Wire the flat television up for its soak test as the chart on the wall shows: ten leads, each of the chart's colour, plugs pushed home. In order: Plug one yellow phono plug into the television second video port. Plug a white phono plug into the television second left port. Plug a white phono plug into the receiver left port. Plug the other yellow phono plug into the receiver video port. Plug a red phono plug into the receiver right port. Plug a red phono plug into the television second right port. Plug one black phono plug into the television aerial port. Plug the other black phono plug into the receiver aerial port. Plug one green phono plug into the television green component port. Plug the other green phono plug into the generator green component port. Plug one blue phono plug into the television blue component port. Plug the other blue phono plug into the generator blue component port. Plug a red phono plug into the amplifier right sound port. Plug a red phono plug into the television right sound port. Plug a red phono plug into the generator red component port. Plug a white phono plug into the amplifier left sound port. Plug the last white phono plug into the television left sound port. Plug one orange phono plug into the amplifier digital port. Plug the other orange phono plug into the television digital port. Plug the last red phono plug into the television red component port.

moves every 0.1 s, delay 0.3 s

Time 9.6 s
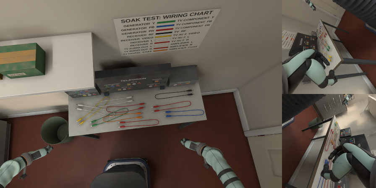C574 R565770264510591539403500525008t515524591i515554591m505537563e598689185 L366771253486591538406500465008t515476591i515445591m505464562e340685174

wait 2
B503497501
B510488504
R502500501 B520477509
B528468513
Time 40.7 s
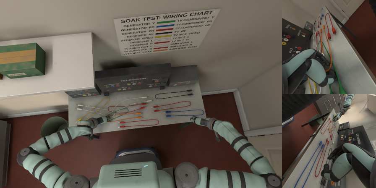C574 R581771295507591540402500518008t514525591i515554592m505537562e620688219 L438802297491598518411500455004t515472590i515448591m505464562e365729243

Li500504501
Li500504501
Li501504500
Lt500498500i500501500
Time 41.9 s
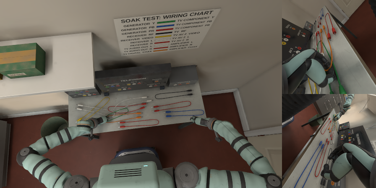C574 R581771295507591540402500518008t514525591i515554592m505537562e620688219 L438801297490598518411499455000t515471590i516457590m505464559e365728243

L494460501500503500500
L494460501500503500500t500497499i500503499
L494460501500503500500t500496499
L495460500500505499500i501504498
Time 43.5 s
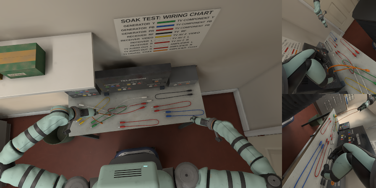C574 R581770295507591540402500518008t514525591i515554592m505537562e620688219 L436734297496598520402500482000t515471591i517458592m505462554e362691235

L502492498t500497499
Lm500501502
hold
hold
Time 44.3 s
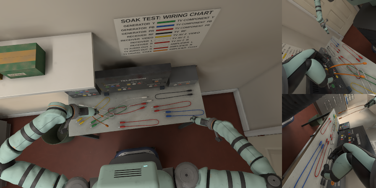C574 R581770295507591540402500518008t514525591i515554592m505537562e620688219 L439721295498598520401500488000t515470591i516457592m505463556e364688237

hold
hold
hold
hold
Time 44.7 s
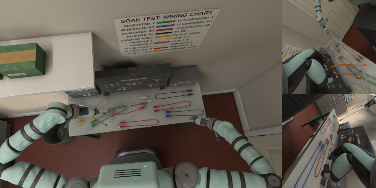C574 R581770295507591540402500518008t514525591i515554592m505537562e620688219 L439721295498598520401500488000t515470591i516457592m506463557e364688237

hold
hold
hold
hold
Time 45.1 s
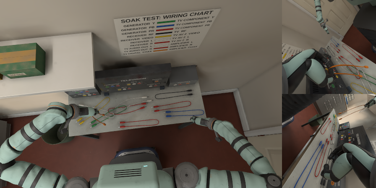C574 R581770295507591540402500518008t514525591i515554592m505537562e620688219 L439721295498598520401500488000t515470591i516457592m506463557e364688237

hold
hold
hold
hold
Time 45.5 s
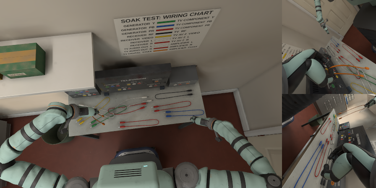C574 R581770295507591540402500518008t514525591i515554592m505537562e620688219 L439721295498598520401500488000t515470591i516457592m506463557e364688237

hold
hold
hold
hold
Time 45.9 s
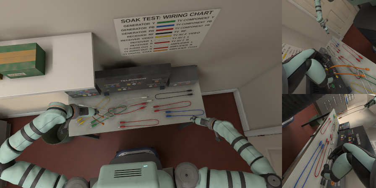C574 R581770295507591540402500518008t514525591i515554592m505537562e620688219 L439721295498598520401500488000t515470591i516457592m506463557e364688237

hold
hold
hold
hold
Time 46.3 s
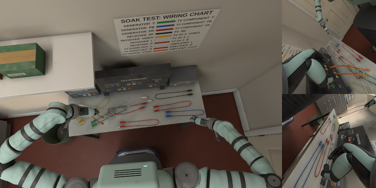C574 R581770295507591540402500518008t514525591i515554592m505537562e620688219 L439721295498598520401500488000t515470591i516457592m506463557e364688237

hold
hold
L501499499
L511499501
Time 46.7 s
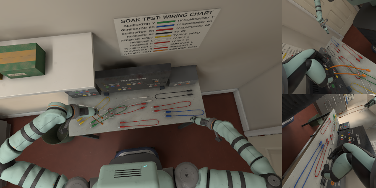C574 R581770295507591540402500518008t514525591i515554592m505537562e620688219 L439721295498598520401500488000t515470591i516457592m506463557e364688237

L522499503
L530499504e514496526
L536499505e518495530
L538499505e522495532
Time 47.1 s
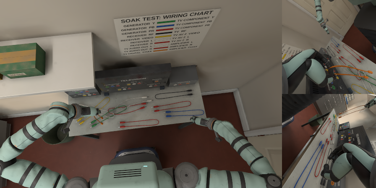C574 R581770295508591540402500518008t514525591i515554592m505537562e620688219 L443721296498598520401500488000t515470591i516457592m506463557e365688239

L537499505
L536499505
L535499505t501496498i501504498m500500499
L534499505
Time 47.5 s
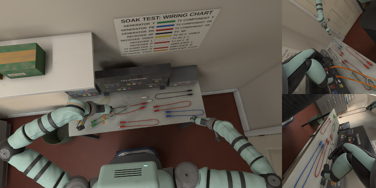C574 R581771295507591540402500518008t514525591i515554592m505537562e620688219 L459722298497598520401500488000t515470591i516457592m506463557e372686252

L534500505i501505497m500499498
L533501505t500495498
L532501504
L531500504m500500499
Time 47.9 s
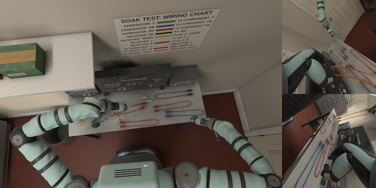C574 R581771295508591540402500518008t514525591i515554592m505537562e620688219 L475722301497598520401500488000t515470591i516457592m506463556e383684264

L530501505
L530501505
L530502504
L529502504
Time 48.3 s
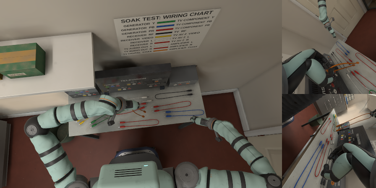C574 R582771295507591540402500518008t514525591i515554592m505537562e620688219 L490723304497598520401500488000t515470591i516458592m506463555e396683272

L528503504e527498509
L526509504e526503509
L521515504e521510509
L508522502
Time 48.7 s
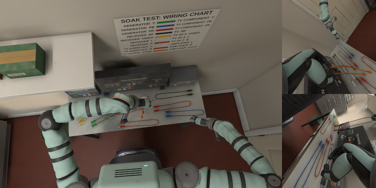C574 R582771295507591540402500518008t514525591i515554592m505537562e620688219 L503725306497598520401500488000t515470591i516458592m506463554e409683278

L494526499
L482525497t500497499i500503498
L474519496m500500501
L470513495m500500502
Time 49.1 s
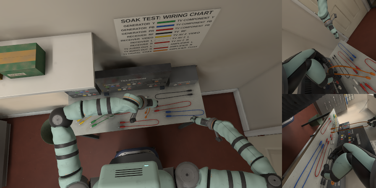C574 R582771295507591540402500518008t514525591i515554592m505537562e620688219 L510734307497598520401500488000t515470591i516458592m506463554e417686281

L469511495
L469510495
L471509495i501503498
L482505496i501504498
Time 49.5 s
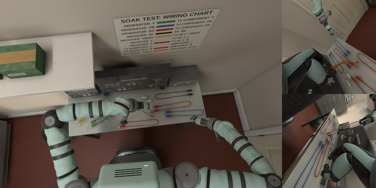C574 R581770295507591540402500518008t514525591i515554592m505537562e620688219 L499742306498598521401501488000t515470591i516457592m506463556e407692280

L493501498i501503498
hold
hold
L500498499500500501500
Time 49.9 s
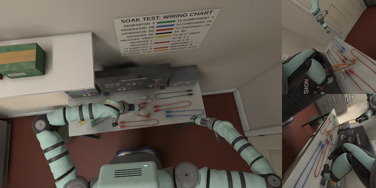C574 R581770295507591540402500518008t514525591i515554592m505537562e620688219 L489746305498598521401501488000t515470591i516457592m506463556e397695276

L496500498
L485507497m500500501
L475513496
L472517495
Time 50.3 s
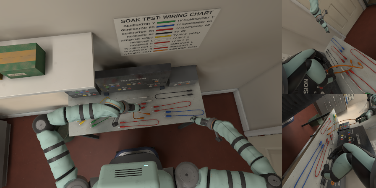C574 R582771295507591540402500518008t514525591i515554592m505537562e620688219 L489746305497598521401499488000t515470591i517457592m506463556e397695276

L473519495
L474520496
L475520496
L475521495
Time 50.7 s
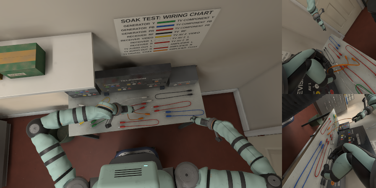C574 R581770295507591540402500518008t514525591i515554592m505537562e620688219 L477754303497598521401500488000t515470591i517457592m506463557e387700271

L476522495
L478524496e487511488
L480526497e490511490
L482527497
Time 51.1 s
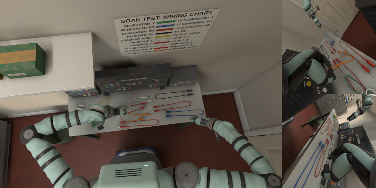C574 R582771295507591540402500518008t514525591i515554592m505537562e620688219 L468762302497598521401500488000t515470591i517457592m506463557e380704266

L484527497
L485528497
L486528497
L488526497
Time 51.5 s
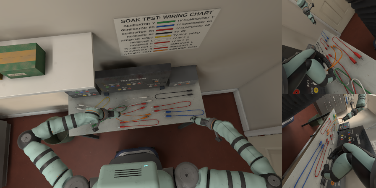C574 R581770295507591540402500518008t514525591i515554592m505537562e620688219 L459775301497598520401500488000t515470591i517457592m506463557e375710261

L490525498
L492524498
L493524498
L494522498
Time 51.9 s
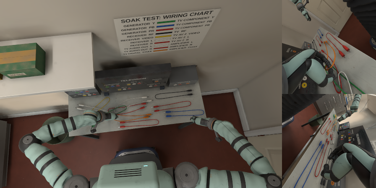C574 R581770295507591540402500518008t514525591i515554592m505537562e620688219 L453789301497598520401500488000t515470591i517457592m506463557e372719257

L495518498
L497509499t500500499i499498499m500501501
Lt500504500i498491500m500501504
L500499499t500507501i498487500m500500505
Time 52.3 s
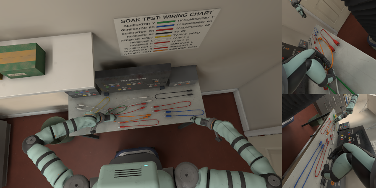C574 R581770295507591540402500518008t514525591i515554592m505537562e620688219 L451798300497598520401500488000t515470591i517457592m506463557e372723256

Lt500507501i499488500
Li499493500
hold
hold
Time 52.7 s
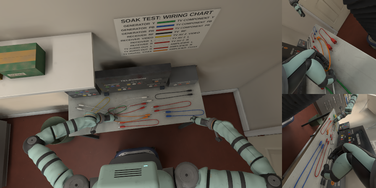C574 R581770295507591540402500518008t514525591i515554592m505537562e620688219 L450800300497598520401500488006t515474591i515448591m506463561e372725256

L500496499t500499499
L500490499t500497498i500502499m500501499
L499484499t500498499i500502500m500501500
L499479499
L500477499t500497499i500503499m500500498
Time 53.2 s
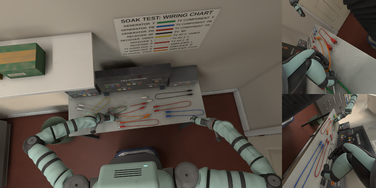C574 R581771295507591540402500518008t514525591i515554592m505537562e620688219 L451800300497598520401500488012t514477591i514443591m506463562e372725256

L500479499m500500497
L500484499t500500501i500500501m500500501
L500491499t500501500i500501500m500500501
Lt500502501i500499501m500500502
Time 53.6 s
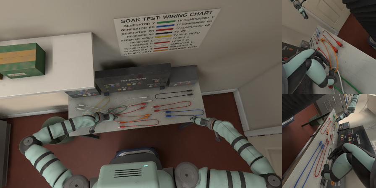C574 R581770295507591540402500518008t514525591i515554592m505537562e620688219 L451792300497598521401500488008t515475590i515445591m506464562e371720255

hold
hold
L497499499500496500500
L494499498501491500500
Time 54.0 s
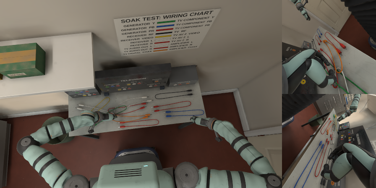C574 R581771295507591540402500518008t514525591i515554592m505537562e620688219 L451787300497598520401500488007t515475590i515446591m506464562e371717255

L491499498501487501500
L489500497501485502500
L487500498502483502500
L487499499502482502500
